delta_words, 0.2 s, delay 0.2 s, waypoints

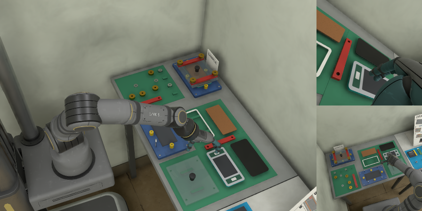R 152 1059 739, -1 100 0, 100 1 1, 81, tips 12 -10 103, 18 88 104, 4 89 105. Base. Camera 1923, 0 75 66, 100 0 0

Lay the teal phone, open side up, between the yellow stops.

R right 80 near 50 ccw 19 tipright 1t500499501i500500500m500500500 B501500500
